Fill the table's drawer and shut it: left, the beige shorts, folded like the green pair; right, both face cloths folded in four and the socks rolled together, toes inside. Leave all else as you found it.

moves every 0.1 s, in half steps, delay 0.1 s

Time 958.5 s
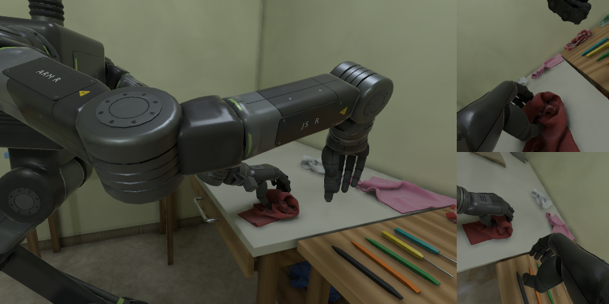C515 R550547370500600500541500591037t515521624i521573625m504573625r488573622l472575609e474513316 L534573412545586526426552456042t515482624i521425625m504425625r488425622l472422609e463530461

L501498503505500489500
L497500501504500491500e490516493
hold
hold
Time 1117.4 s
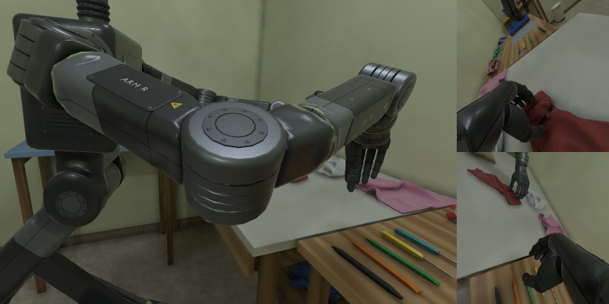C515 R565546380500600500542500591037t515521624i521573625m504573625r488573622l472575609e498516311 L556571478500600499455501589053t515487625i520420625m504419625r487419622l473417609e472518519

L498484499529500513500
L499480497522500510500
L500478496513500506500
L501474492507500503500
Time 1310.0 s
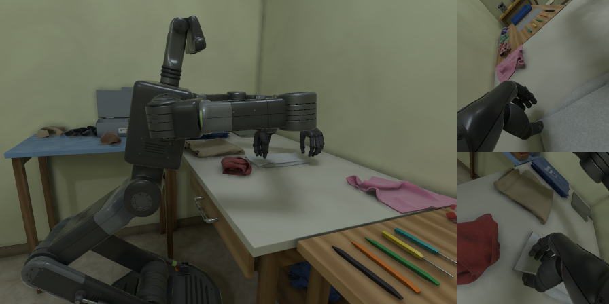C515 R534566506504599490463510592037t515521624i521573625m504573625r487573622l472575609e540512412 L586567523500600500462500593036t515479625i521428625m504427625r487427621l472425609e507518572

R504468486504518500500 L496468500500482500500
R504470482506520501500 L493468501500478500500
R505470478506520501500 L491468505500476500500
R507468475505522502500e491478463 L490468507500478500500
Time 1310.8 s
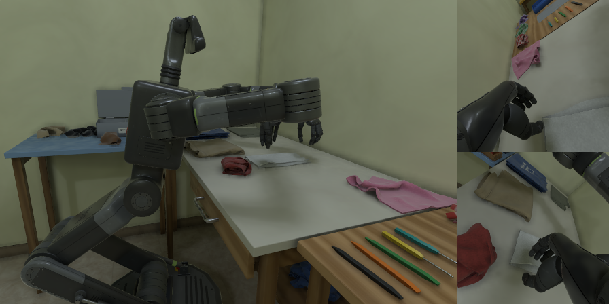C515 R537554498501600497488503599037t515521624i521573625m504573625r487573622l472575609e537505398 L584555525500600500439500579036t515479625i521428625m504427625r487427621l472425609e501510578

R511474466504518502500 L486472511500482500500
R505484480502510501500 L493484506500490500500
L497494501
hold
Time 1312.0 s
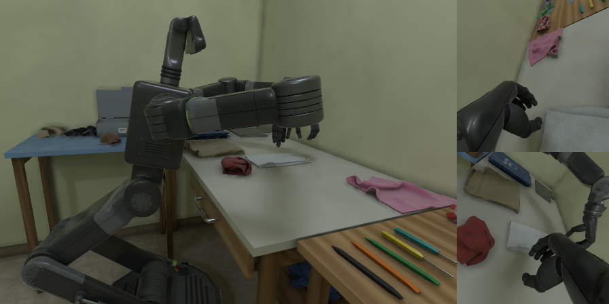C515 R545548482500600503502497600037t515521624i521573625m504573625r487574622l472575609e531505381 L584552530497600500417498555026t516471624i521432625m504429625r487430621l472428609e497503581

R523494453503504499500 L506512511501468503500
R523494455503506499500 L506510511501468503500
R519494458504506500500 L506510511502470505500
R518494460504504500500 L504510511502470505500
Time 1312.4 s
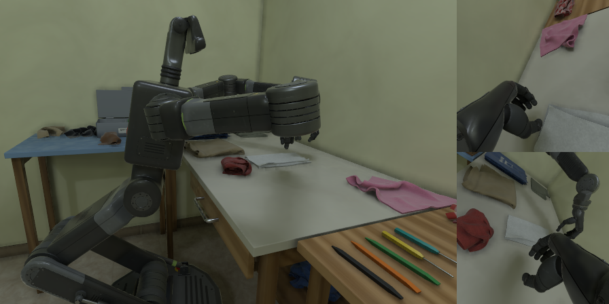C515 R551547473501600505506495600037t515521624i521573625m504573625r487574622l472575609e527508372 L585555533495600500406495535029t515475624i521431625m504431625r487430621l472428609e497501580

R517496462503504499500 L504514511503468503500
R517496464503504499500e483506475 L503514508501468503500
R516494465503506499500e482502476 L503514508501468503500e511486485
R514494469504506500500e485506480 L503514508500470504500
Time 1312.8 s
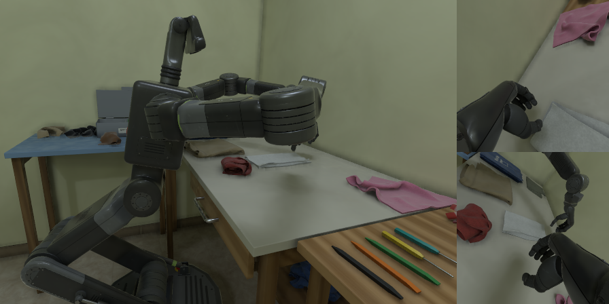C515 R555547465501600508509492599037t515521624i521573625m504573625r487574622l472575609e524510366 L586558535491600499401492513030t515476625i521431625m504431625r487430621l472428609e498499578

R513496471504504500500e485506480 L504514506502470505500
R511498472504504500500e486506483 L501516507503468503500
R509496476503504499500e486506483 L500516504503468503500
R507494479503506499500 L500514504501470503500
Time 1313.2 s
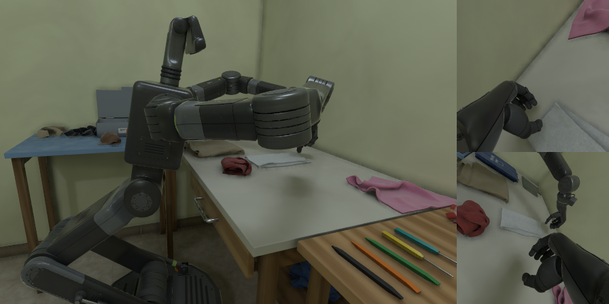C515 R558546459502599511513489599037t515521624i521573625m504573625r487574622l472575609e520511362 L587562537488599498401488490030t515476625i521431625m504431625r487430621l472428609e500497575

R504496482503506499500 L500516504500470504500
R503498484504504500500 L499516502500470504500
R502498486503502499500 L499518502501480503500
R503498488 L498518499
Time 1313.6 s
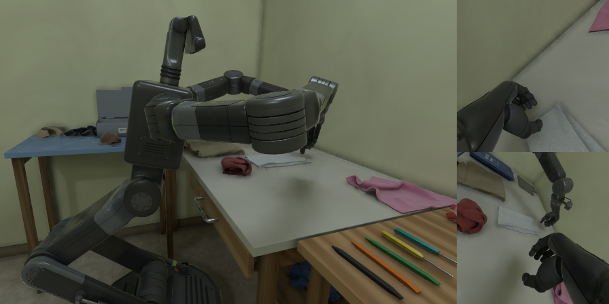C515 R560546455502599513516486598037t515521624i521573625m504573625r487574622l472575609e517512358 L587565537486599495406486469030t515476625i521431625m504431625r487430621l472428609e503497571

R501498487 L497520501
R500498489 L497520501
R500498491 L497522501
R501498494 L497522501
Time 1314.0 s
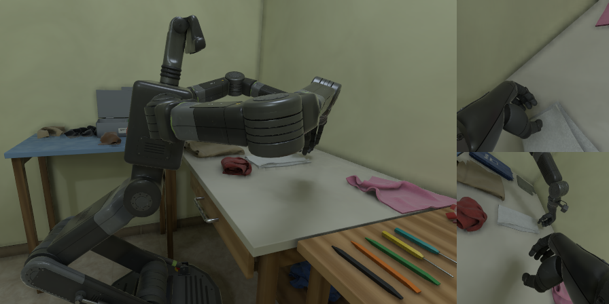C515 R560546452503599514517486598037t515521624i521573625m504573625r487574622l472575609e516513357 L587570537486599495407485466030t515476625i521431625m504431625r487430621l472428609e504499571

R500498496 L497524501
R499498497 L497520501
L498512499
hold
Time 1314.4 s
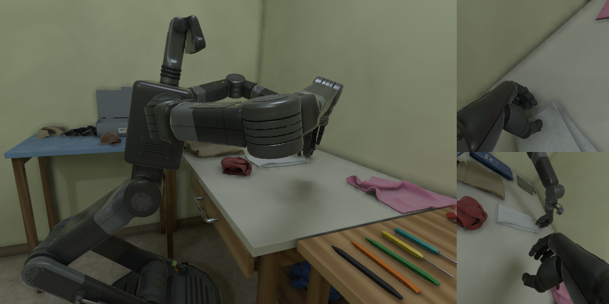C515 R561546451503599514516486598037t515521624i521573625m504573625r487574622l472575609e516513356 L587575537486599495407485466030t515476625i521431625m504431625r487430621l472428609e505501571

hold
L497498501
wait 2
R497496501 L498498504
R497496503
hold
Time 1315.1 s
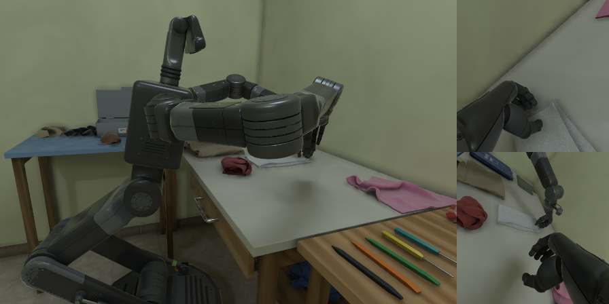C515 R561546451503599514516486598037t515521624i521573625m504573625r487574622l472575609e516513356 L587575537486599495407485466030t515476625i521431625m504431625r487430621l472428609e505502571

hold
hold
L496500500e502496496
L496502500
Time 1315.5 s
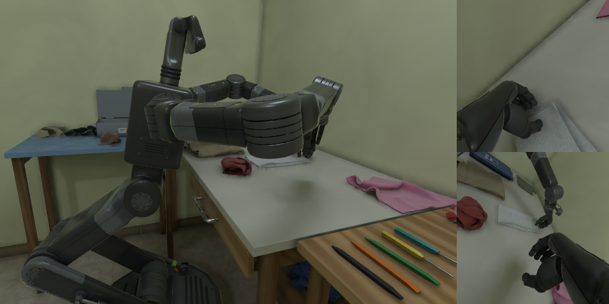C515 R561546451503599514516486598037t515521624i521573625m504573625r487574622l472575609e516513357 L587575538486599495407485466030t515476625i521431625m504431625r487430621l472428609e505502571

L496504500
L496502500
L496502500
hold
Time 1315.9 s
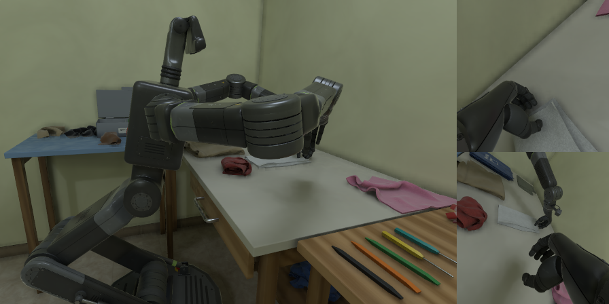C515 R561546451503599514516486598037t515521624i521573625m504573625r487574622l472575609e516513357 L587576537486599495407485466030t515476625i521431625m504431625r487430621l472428609e505501571

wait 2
Lt501500500
L497500501
L497502501
L497504501
hold
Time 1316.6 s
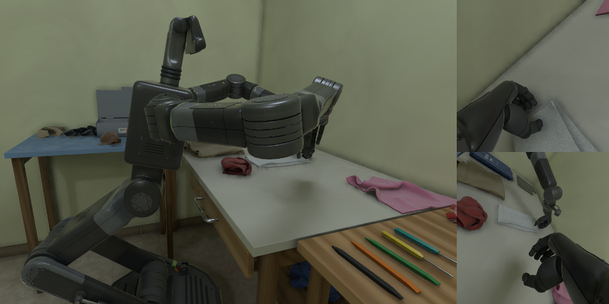C515 R561546451503599514516486598037t515521624i521573625m504573625r487574622l472575609e516513357 L587577537486599495407485466030t515476624i521431625m504431625r487430621l472428609e505501571

L498504499i500499501
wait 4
Li501497500
hold
Li501497501
hold
Li500497501
Lt500495500i500503500m500505500r500505500l500505500
L497504501i500505500
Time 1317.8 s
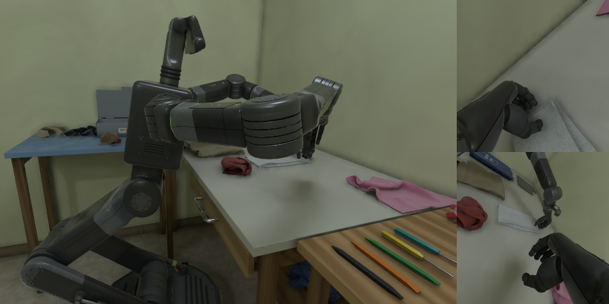C515 R561546451503599514516486598037t515521624i521573625m504573625r487574622l472575609e516513357 L587577537487599495407486466030t515476625i521432625m504431625r487430621l472428609e505502571

L497502501t500494500m500505500r500505500l500505500
Lt500495500i500505500m500505500r500505500l500505500
Lt500495500i500505500m500505500r500505500l500505500
L497502501t500494500i500505500m500505500r500505500l500505500
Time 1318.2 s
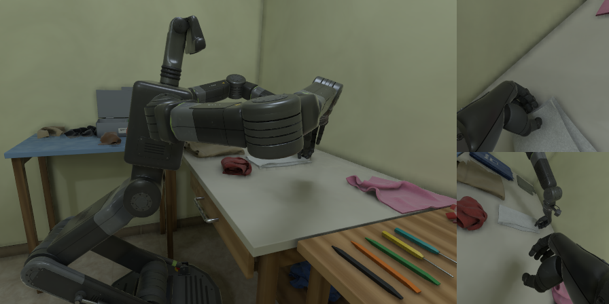C515 R561546451503599514516486598037t515521624i521573625m504573625r487574622l472575609e516513357 L587577537486599495407486466019t515471625i521437625m504437625r487436621l472435609e505502571

L496502500t500493499i500505500m500505500r500505500l500505500
L494502499t500492499i500506500m500505500r500505500l501506500
L493502501t500497499i500506500m500506500r500505500l501506500
L493504501499500502500i500507499m500506499r500505500l500506500
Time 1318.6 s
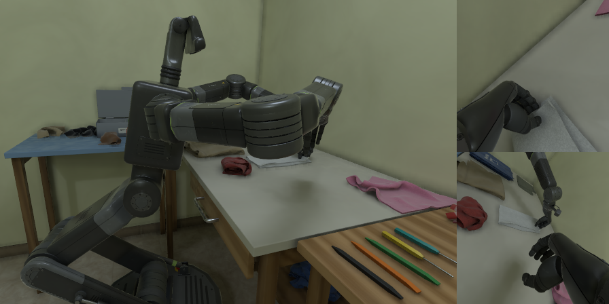C515 R561546451503599514516486598037t515521624i521573625m504573625r487574622l472575609e516513357 L587577537486599495407485466010t514468625i521442626m504443626r487443622l472441609e505502571

L491504500i500508499m500506500r500505500l500505500
L492502499i500507499m500506500r500505500l500505500
L492502499499500502500i499507498m500506500r500505500l500504500
L491502500t502486496i499508497m500504497r500504500
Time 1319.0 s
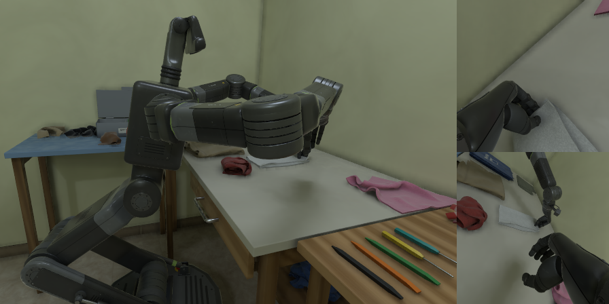C515 R561546451503599514516486598037t515521624i521573625m504573625r487574622l472575609e516513357 L586577537486599495407485466004t514468625i522448626m504449626r487449622l472448610e505501571

L489502500t504473490i498513494m501506495
L490502498499500502500t505464484i498517492m501508494
hold
L496504500
